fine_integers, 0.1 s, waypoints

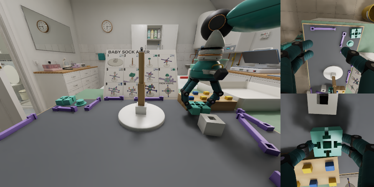R 502 -207 60, 0 0 -100, 9 100 0, 49, tips 0 -33 145, 12 33 146, -12 33 147. L 434 381 310, 0 0 -100, 100 0 0, 55, tips 0 37 145, 12 -36 147, -12 -36 147. Base. Head 0 20. Camera 201 0 211, 94 0 -34, 0 -100 0
50184,-20727,6032,-1456,-31382,4,4932,0,-3334,14498,1151,3309,14620,-1152,3306,14661,43384,38056,30989,22261,22163,62,5512,0,3652,14538,1151,-3572,14666,-1151,-3568,14692,0,0,0,-1,3514

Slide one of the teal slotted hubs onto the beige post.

50286,-16201,14407,-1323,-31378,-7,3554,0,-855,13732,1151,1215,14125,-1151,1214,14167,43423,38061,30923,22268,22169,50,5511,0,3756,14537,1151,-3606,14670,-1151,-3601,14696,39,51,-4,44,3512
